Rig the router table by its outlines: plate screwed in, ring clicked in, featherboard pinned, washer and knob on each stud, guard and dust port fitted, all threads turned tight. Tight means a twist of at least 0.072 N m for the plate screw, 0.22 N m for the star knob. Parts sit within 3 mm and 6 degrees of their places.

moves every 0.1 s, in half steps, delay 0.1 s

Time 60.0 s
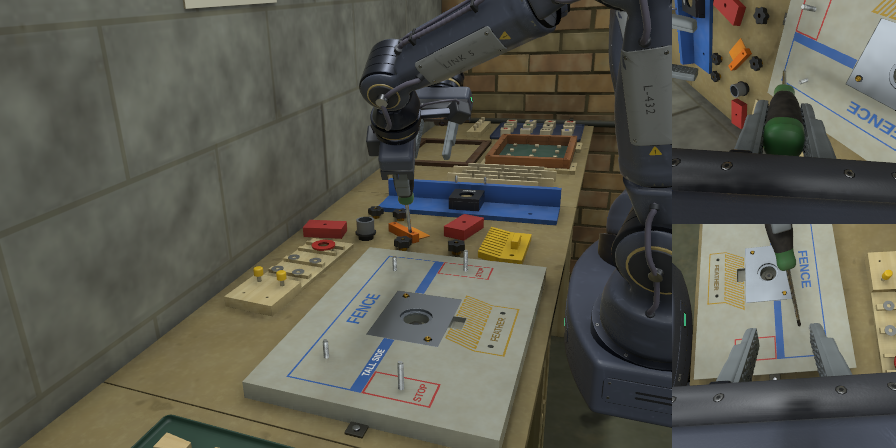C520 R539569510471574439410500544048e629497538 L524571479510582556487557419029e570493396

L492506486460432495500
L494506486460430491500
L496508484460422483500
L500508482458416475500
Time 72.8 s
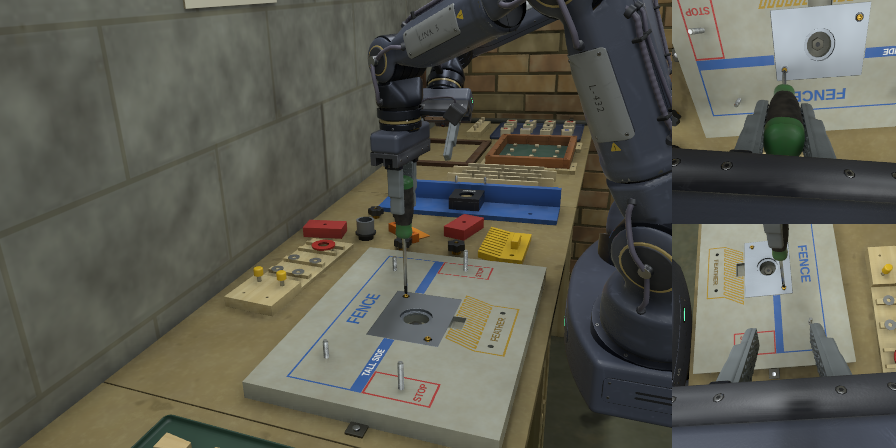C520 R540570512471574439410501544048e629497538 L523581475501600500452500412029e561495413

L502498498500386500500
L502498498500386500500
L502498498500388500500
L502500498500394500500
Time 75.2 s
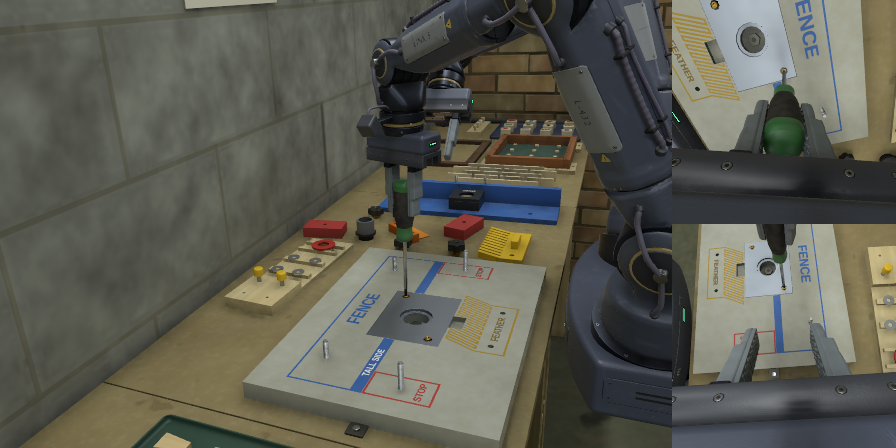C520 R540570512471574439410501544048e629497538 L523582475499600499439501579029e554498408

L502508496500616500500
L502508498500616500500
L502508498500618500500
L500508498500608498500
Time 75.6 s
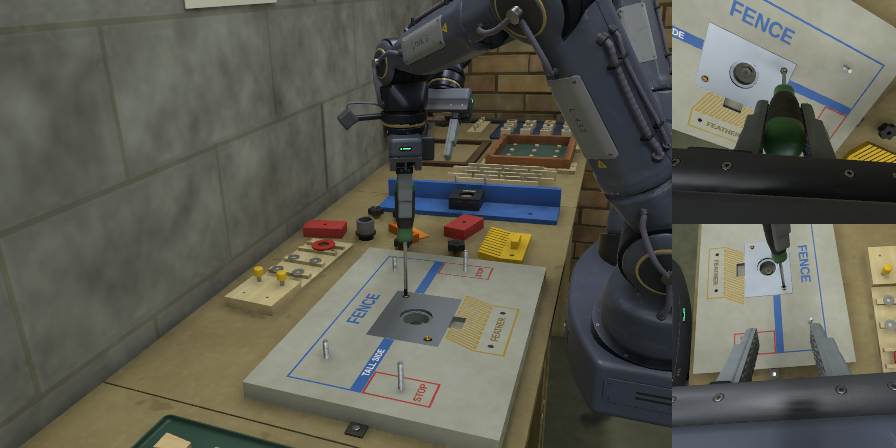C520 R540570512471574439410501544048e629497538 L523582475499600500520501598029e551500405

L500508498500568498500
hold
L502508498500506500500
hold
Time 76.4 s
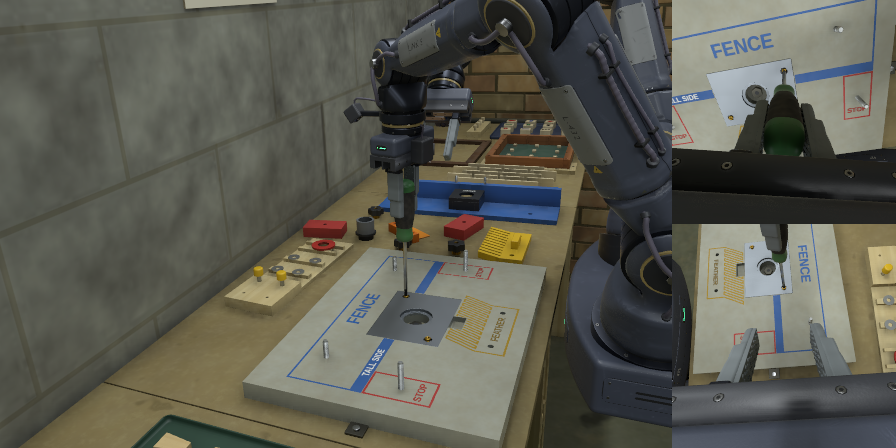C520 R540570512471574439410501544048e629497538 L523582475499600500566500575029e548502404

L502494500500410500500
L504498500500392500500
L502498500500388500500
L502498498500388500500
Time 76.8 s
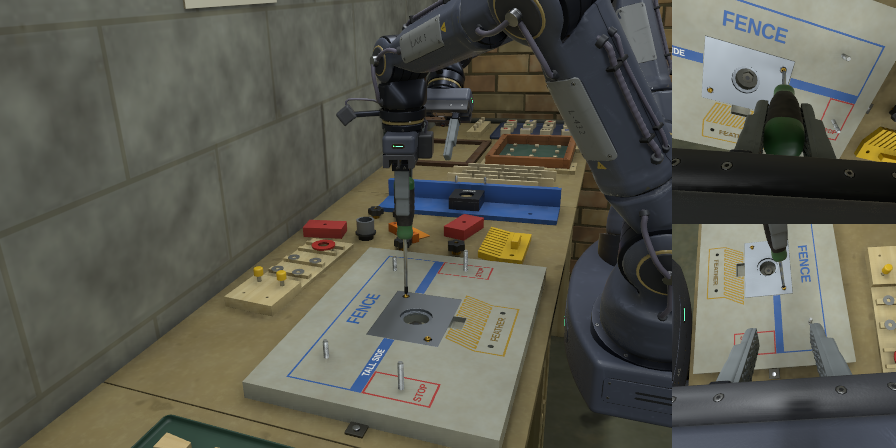C520 R540570512471574439410501544048e629497538 L523581475499600500515500599029e551500405

L502498500498386500500
L502498500498384500500
L502498500500388500500
L500498498500388502500
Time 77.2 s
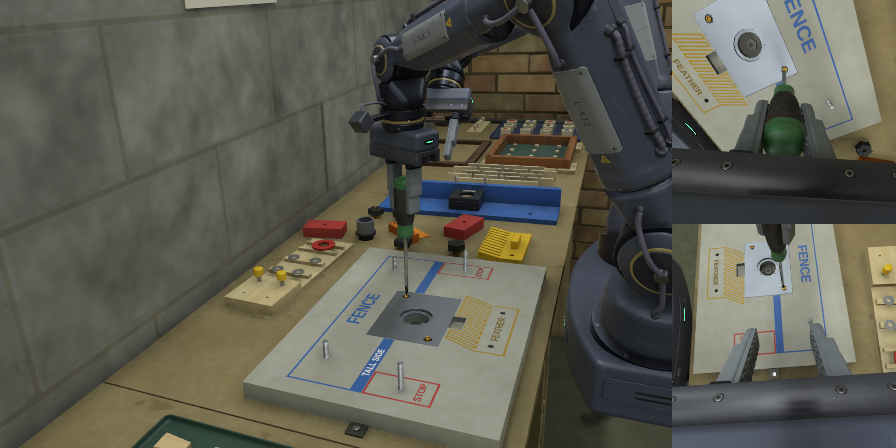C520 R540570512471574439410501544048e629497538 L523581475500600499436501576029e554498408

L500498498500386500500
L500500500500388500500
L502500500500386500500
L502498498500388500500
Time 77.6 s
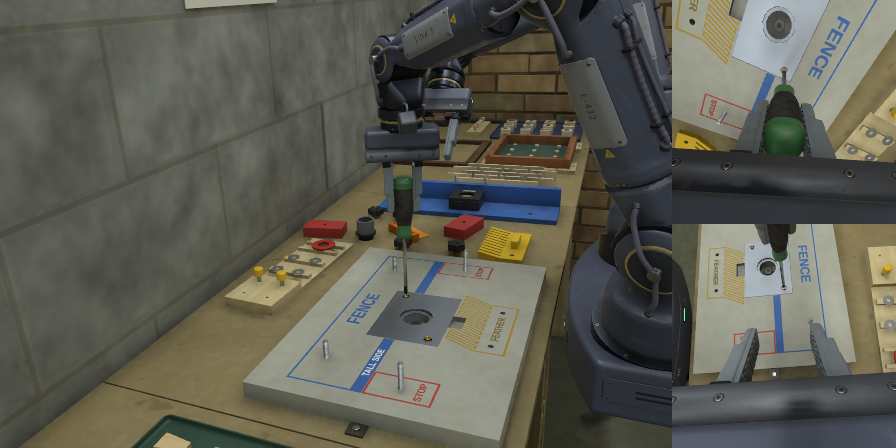C520 R540570512471574439410501544048e629497538 L523581475500600499400500501029e557497410

L502498498500388500500
L500498498500386500500
L500498498500388500500
L502498498500388500500
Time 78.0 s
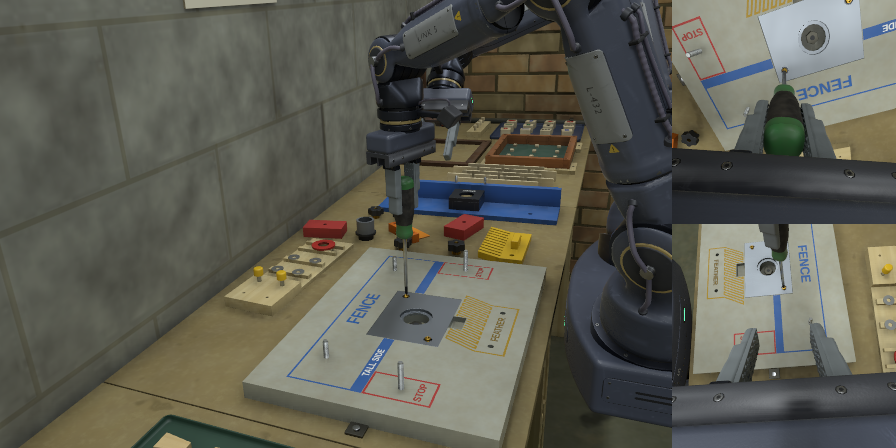C520 R540570512471574439410501544048e629497538 L523581475501600499434500425029e560495412

L502498498500386502500
L502498498500388500500
L502498498500386500500
L502500498500386500500
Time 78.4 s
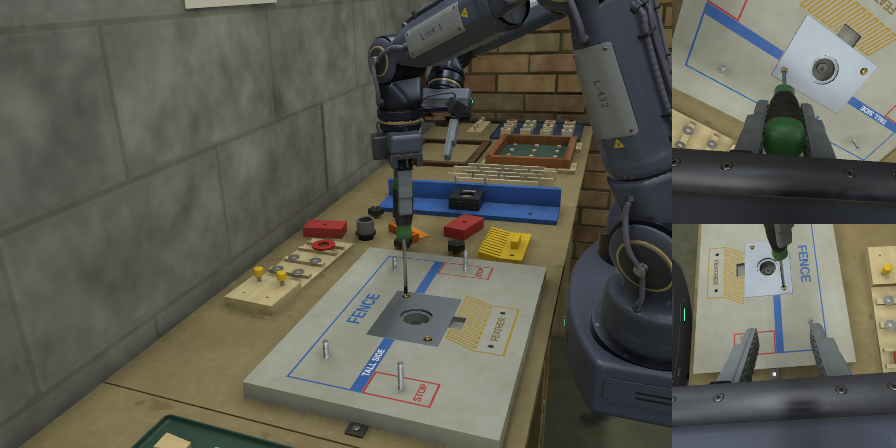C520 R540570512471574439410501544048e629497538 L523581475501600500512500401029e563494414

L502502498500394500500
L502508498500434500500
L502514498500484502500
L502510498500544500500
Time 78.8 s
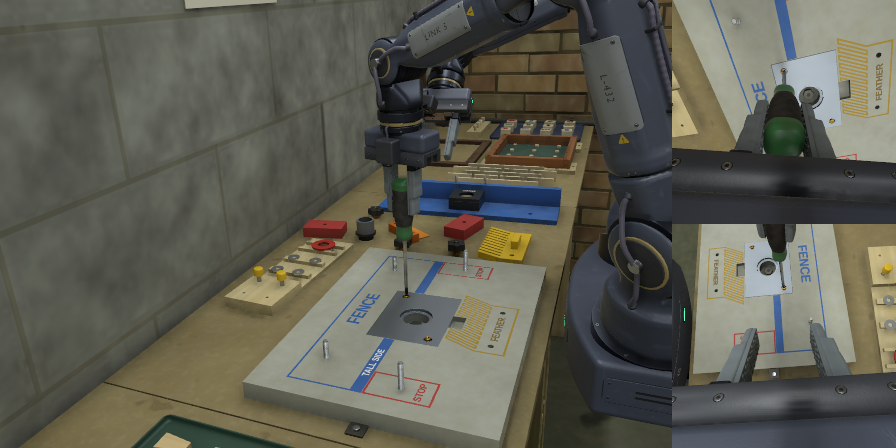C520 R540570512471574439410501544048e629497538 L523582475501600501574500433029e566493416

L500508498500590500500
L500508498500610498500
L502508498500614500500
L502508498500616500500
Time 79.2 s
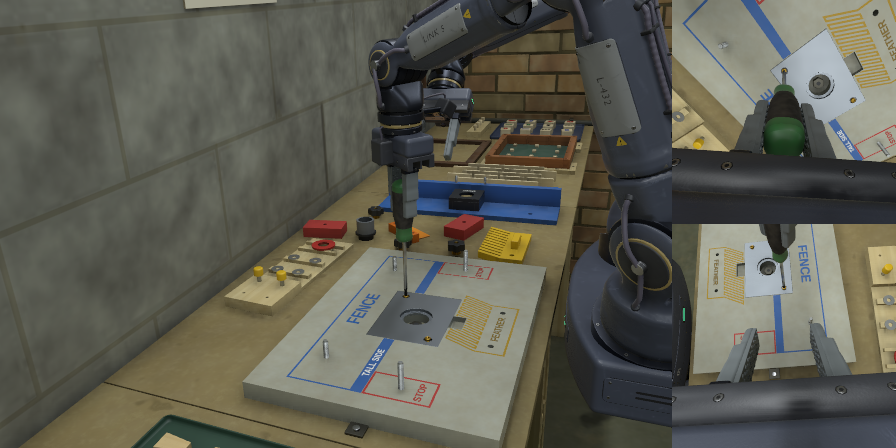C520 R540570512471574439410501544048e629497538 L523582475501600500529500404029e563494415

L502508498500616500500
L502508498500616500500
L502508498500614500500
L502508498500616500500
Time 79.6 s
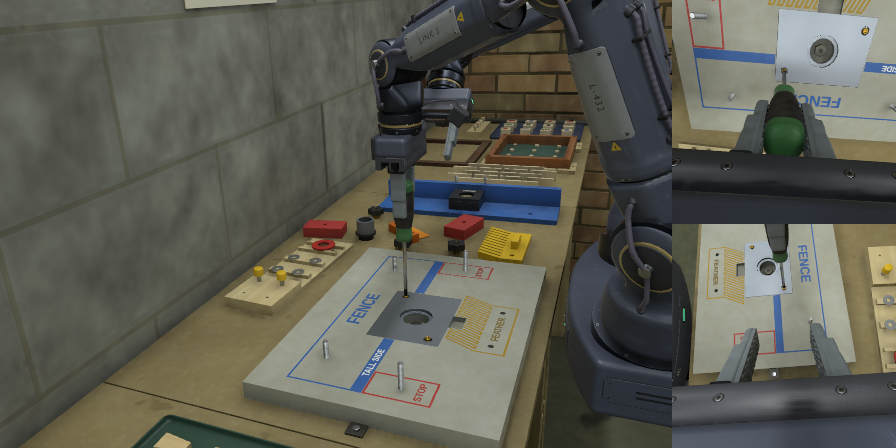C520 R540570512471574439410501544048e629497538 L523582475501600499447500415029e560495413

L502508498500618500500
L502508498500616500500
L502508498500614500500
L502508498500618500500
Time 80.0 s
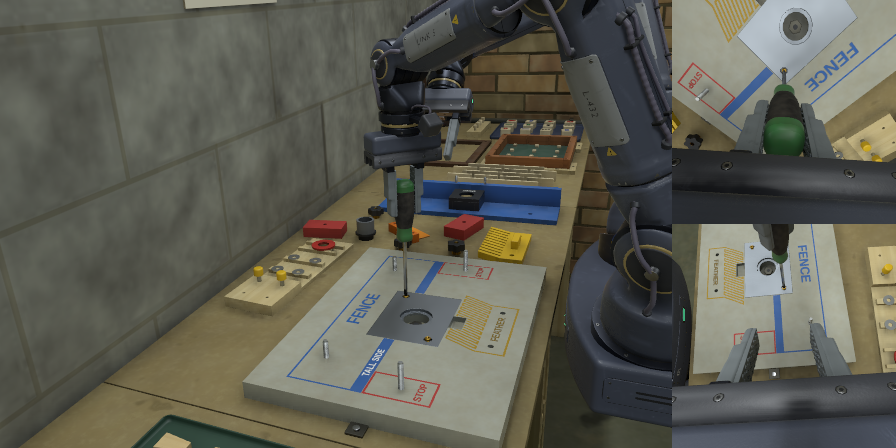C520 R540570512471574439410501544048e629497538 L523582475500600499401500484029e557496411

L502508498500616500500
L502508498500614500500
L502508498500618500500
L502508498500618500500
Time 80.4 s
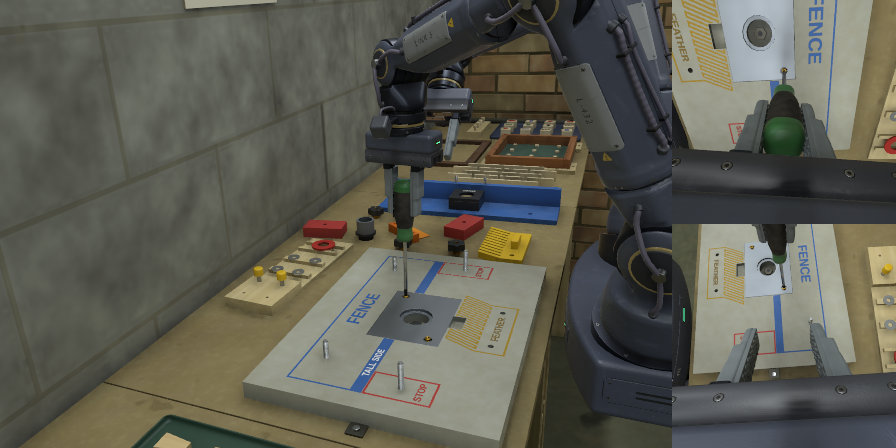C520 R540570512471574439410501544048e629497538 L523582475499600499423500564029e554498408

L500508498500616498500
L500508496500618498500
L502508496502614500500
L502508496502614500500
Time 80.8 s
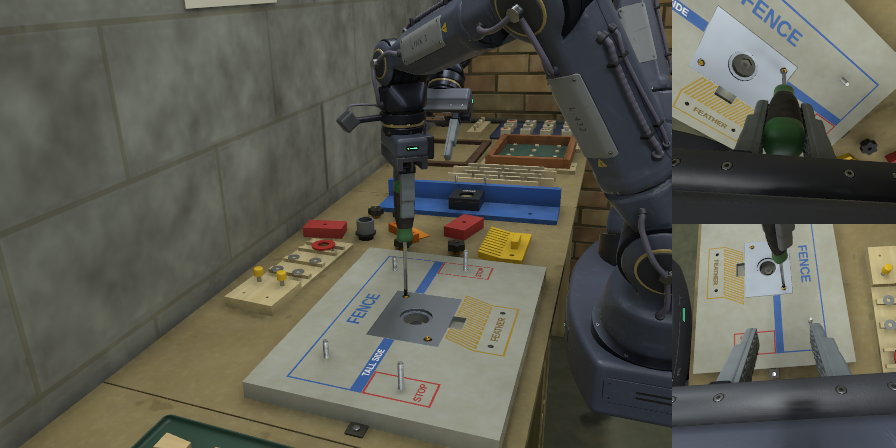C520 R540570512471574439410501544048e629497538 L523582475499600499500501600029e551500406

L502508498500606500500
L502508498500568500500
hold
hold
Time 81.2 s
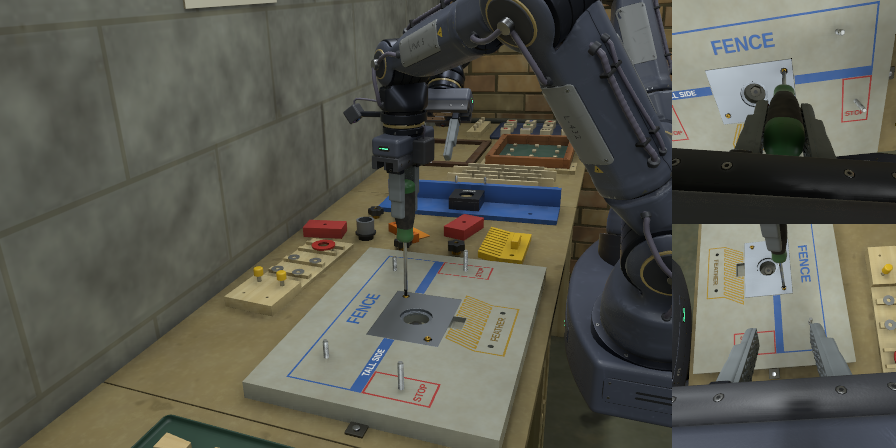C520 R540570512471574439410501544048e629497538 L523582475499600500564501577029e549502404

hold
L500500498
L500492498500494498500
L502490498500454500500
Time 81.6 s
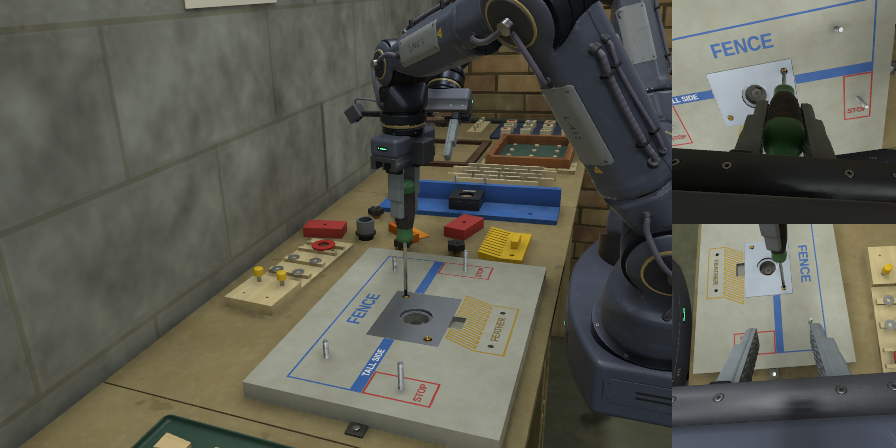C520 R540570512471574439410501544048e629497538 L523582475499600501565500576029e549502403

L504492500500412502500
L504496500500392500500
L502498500500386500500
L500498498500384500500
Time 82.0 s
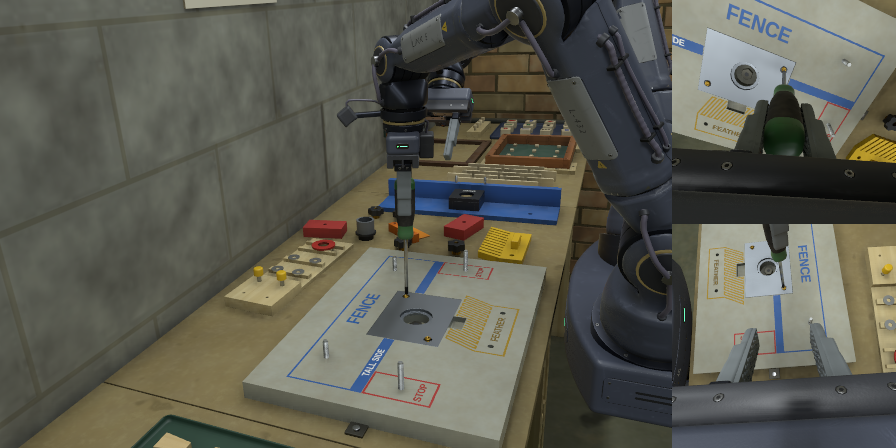C520 R540570512471574439410501544048e629497538 L523581475499600500506500600029e551500405

L502498500500386500500
L500498500500388500500
L500498500500390500500
L502498498500386500500
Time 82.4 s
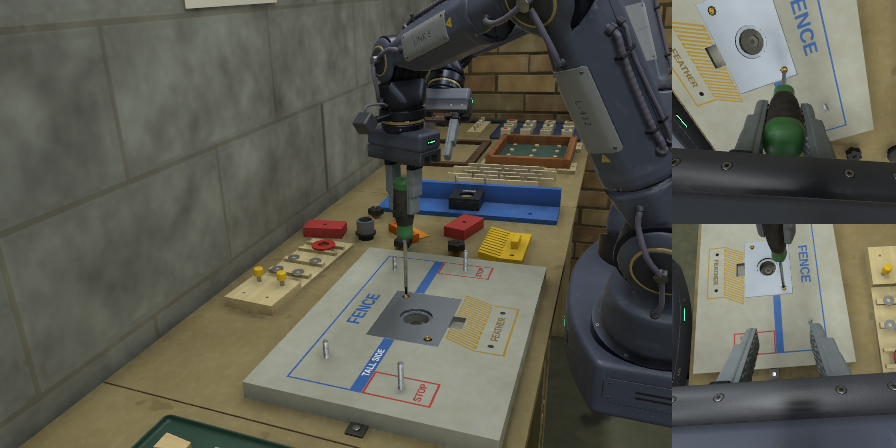C520 R540570512471574439410501544048e629497538 L523581475500600499429500570029e554498408

L502500498500386500500
L502500498500384500500
L500498500500384500500
L500498500500386500500
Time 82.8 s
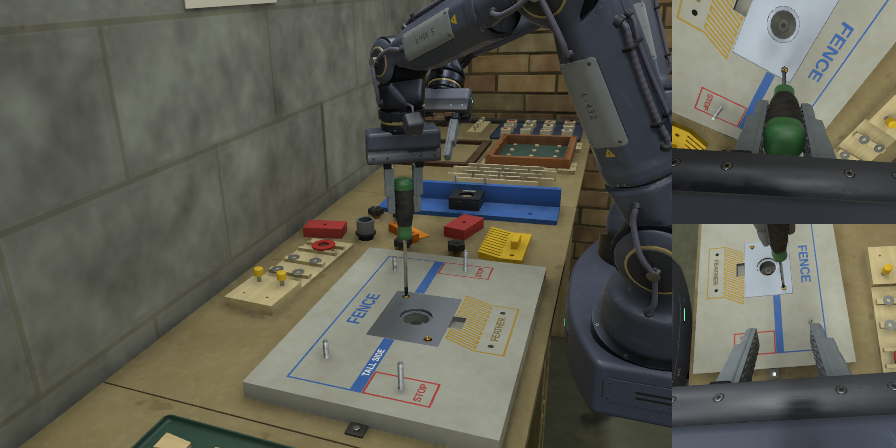C520 R540570512471574439410501544048e629497538 L523581475500600499400500491029e557497410

L502498498500388500500
L502498498500386500500
L502498498500388500500
L502498498500386500500
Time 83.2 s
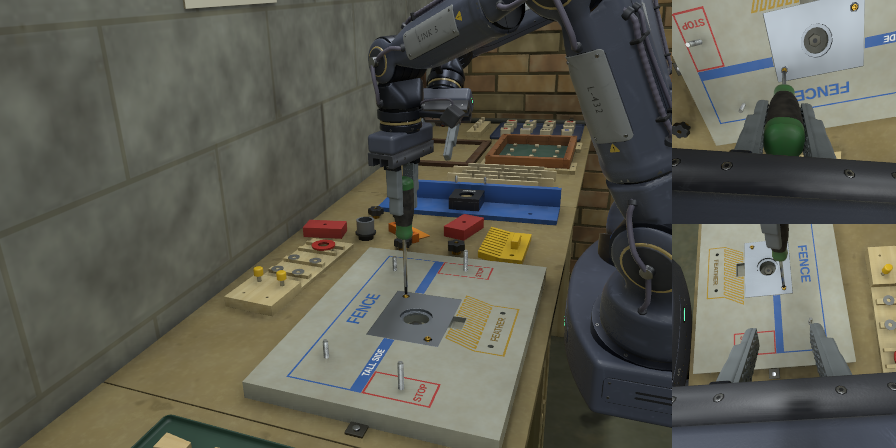C520 R540570512471574439410501544048e629497538 L523581475501600500442500419029e560495412

L502500498500388500500
L500500498500390500500
L500498498500388500500
L502498498500386500500
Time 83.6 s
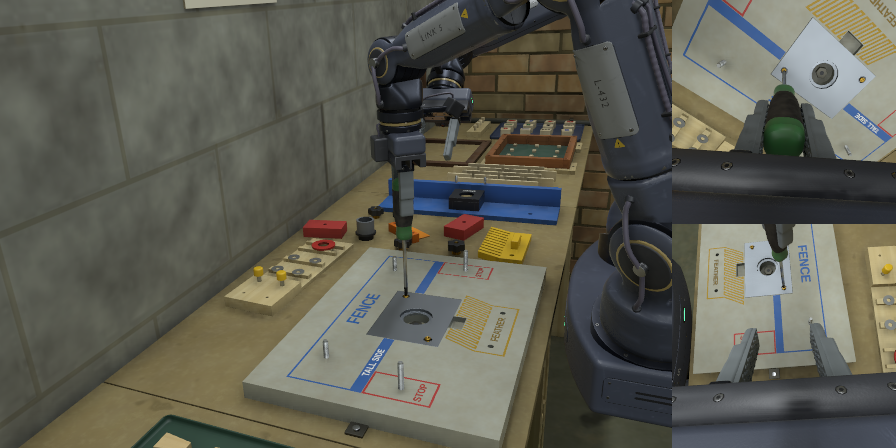C520 R540570512471574439410501544048e629497538 L523581475501600500523500403029e563494414

L502500498500396500500
L502508498500432500500
L502514498500486500500
L502510498500544500500
